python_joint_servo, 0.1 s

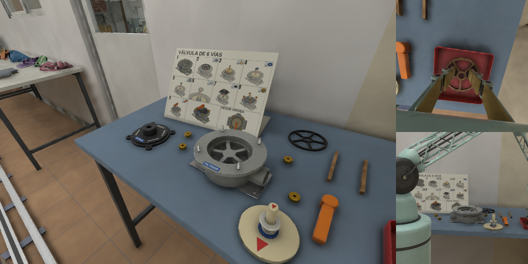R joints 51 57 80 0 43 -51, 610 -717 30, -1 0 -100, 0 -100 0, 56. Torso joints 157. Base. Camera 276 -490 406, 64 55 -54, 62 -78 -6
arm.servo_j([0.889, 0.994, 1.398, -0.009, 0.753, -0.883])
arm.gripper.move(0.056)
torso.move(0.157)
base.move(0.000, 0.000, 0.000)

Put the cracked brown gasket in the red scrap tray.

arm.servo_j([0.890, 0.989, 1.403, -0.003, 0.749, -0.890])
arm.gripper.move(0.055)
